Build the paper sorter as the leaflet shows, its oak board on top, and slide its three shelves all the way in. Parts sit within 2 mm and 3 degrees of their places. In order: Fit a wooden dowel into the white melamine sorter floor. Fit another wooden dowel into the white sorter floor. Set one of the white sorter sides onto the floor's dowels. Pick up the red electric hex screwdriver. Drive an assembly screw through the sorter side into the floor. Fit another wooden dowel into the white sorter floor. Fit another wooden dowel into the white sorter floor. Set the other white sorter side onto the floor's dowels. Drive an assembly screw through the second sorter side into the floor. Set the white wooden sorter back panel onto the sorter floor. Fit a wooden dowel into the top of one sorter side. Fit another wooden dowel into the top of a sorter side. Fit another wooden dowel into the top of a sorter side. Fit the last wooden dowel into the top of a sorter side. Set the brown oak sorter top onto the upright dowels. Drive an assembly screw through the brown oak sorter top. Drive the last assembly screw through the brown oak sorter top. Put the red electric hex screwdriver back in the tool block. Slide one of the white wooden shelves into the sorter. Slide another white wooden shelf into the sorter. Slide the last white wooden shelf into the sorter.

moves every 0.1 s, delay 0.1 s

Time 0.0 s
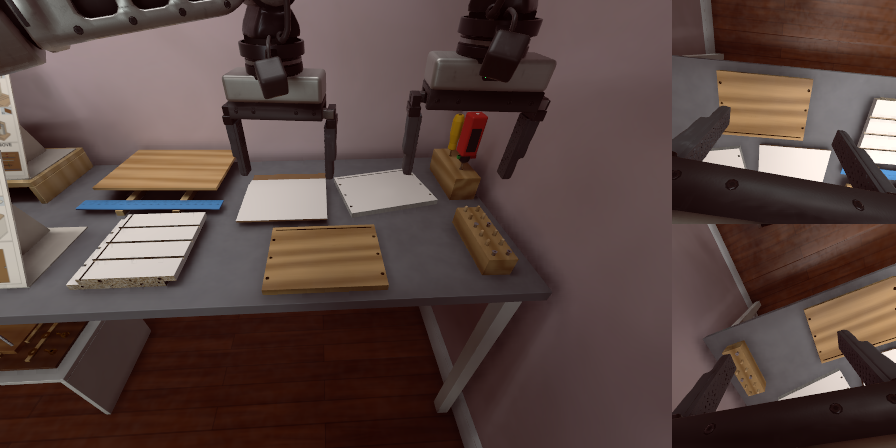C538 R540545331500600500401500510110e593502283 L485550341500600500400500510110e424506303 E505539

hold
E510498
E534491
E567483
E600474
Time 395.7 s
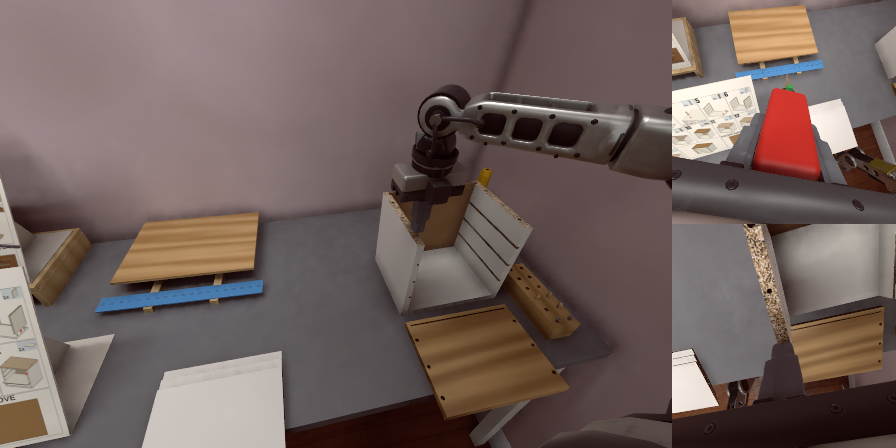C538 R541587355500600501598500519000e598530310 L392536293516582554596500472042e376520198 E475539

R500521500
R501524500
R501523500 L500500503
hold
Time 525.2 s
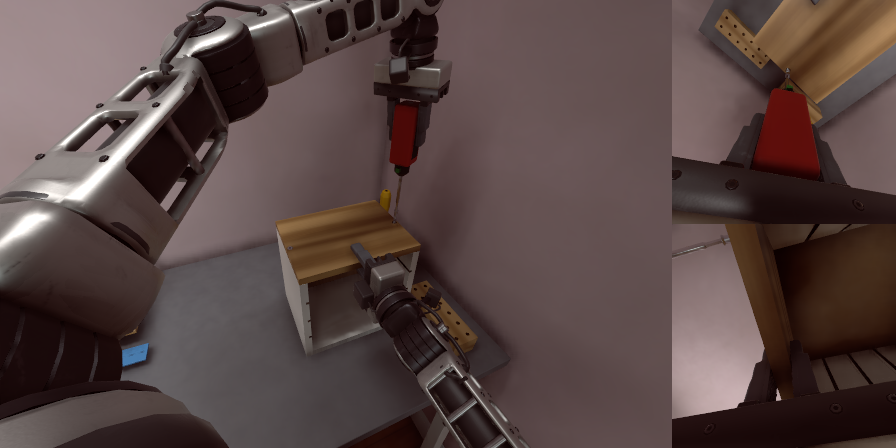C534 R512591358464500593500600500015e558591240 L535544380510599513421500561042e472510335 E539535

hold
hold
hold
L500505502
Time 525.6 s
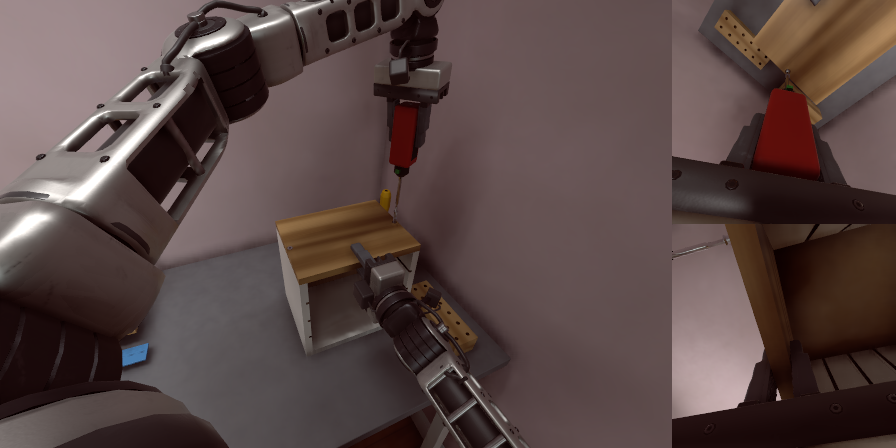C534 R512591358464500593500600500015e558591240 L535545380510599513420500561042e472510335 E539535

L500506502
L500507502
L500508502
L500509502
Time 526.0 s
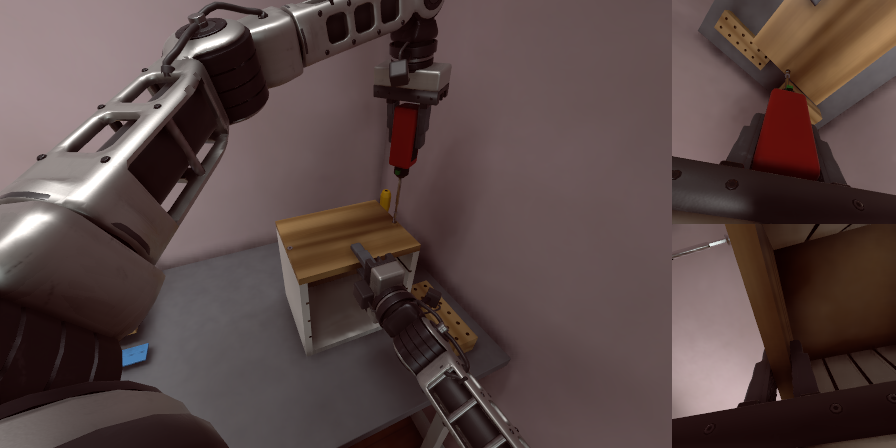C534 R512591358464500593500600500015e558591240 L535545380510599513420501560042e472510336 E539535

L500510502
L500510502
L501510502
L501511502
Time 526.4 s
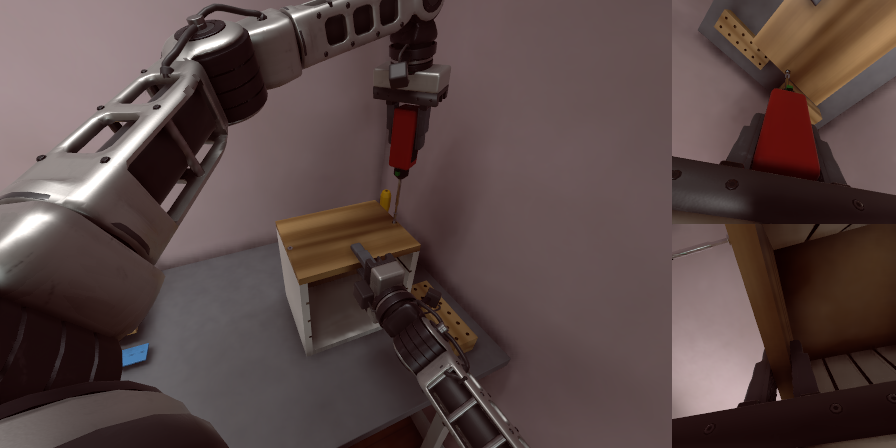C534 R512591358464500593500600500015e558591240 L535546380510599513420501560042e471511336 E539535

hold
hold
L500511503
hold
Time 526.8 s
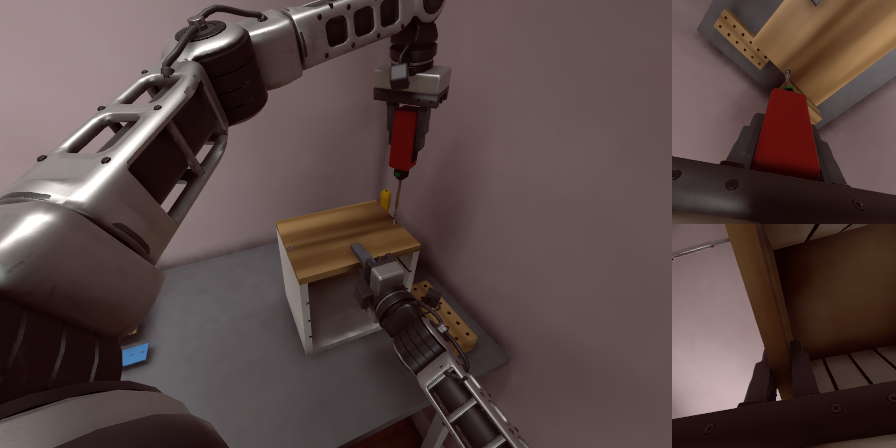C534 R512591358464500593500600500015e558591240 L536546380510599513420500560042e471511336 E539535

hold
L501510502
L501511502
hold
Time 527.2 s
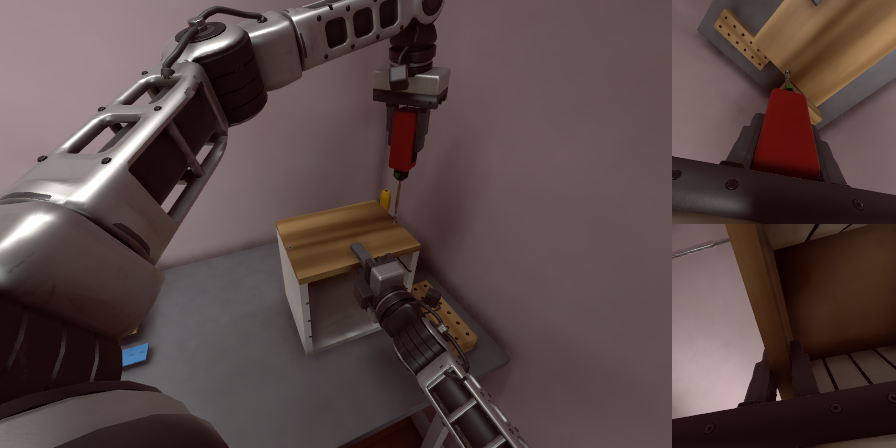C534 R512591358464500593500600500015e558591240 L535547380510599513420501560042e471511336 E539535

L500511502
hold
L500511502
L501511502
